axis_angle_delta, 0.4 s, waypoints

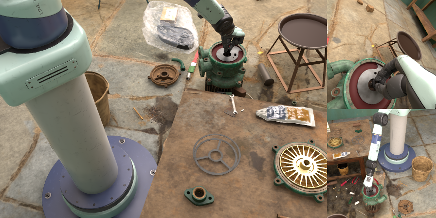R 715 76 330, -2 1 -100, 98 21 -2, 2, tips 15 38 124, 23 55 126, 7 55 125, -10 40 66, -22 39 60. Camera -54 -648 1187, 32 55 -77, 82 -57 -6

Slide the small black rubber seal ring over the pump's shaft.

position: -1.0 -0.2 -1.6; rotation: 0.37 0.37 -0.85 6.4; gripper: 0.2; thumb: 0.1 0.1 0.0; index: 0.1 0.0 0.0; middle: 0.0 0.2 0.1; ring: 0.0 0.0 0.0; little: 0.0 0.0 0.0
